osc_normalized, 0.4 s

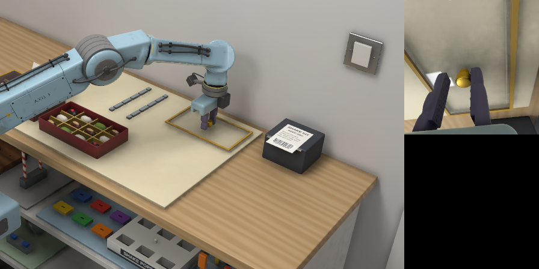R 677 -325 915, 0 0 -100, 100 -1 0, 28. Camera -643 -1139 1850, 71 45 -54, 58 -81 8

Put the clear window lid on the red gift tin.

[0.000, 0.000, 0.000, 0.000, 0.000, 0.000, 1.00]
